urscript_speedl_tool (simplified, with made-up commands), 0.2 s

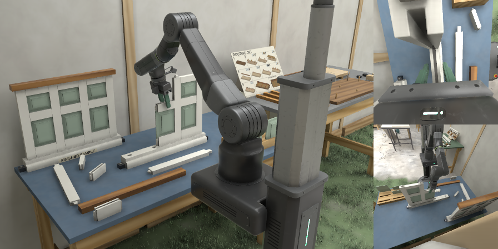R -104 563 1696, 20 97 16, 62 0 -78, 35. Base. Camera 821, 0 37 93, 100 0 0

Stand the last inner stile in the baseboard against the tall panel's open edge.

speedl(in_tool([0.008, 0.003, -0.110, 0.00, 0.00, 0.00]), a=5)
rq_move(173)
set_base([0.000, 0.000, 0.00])
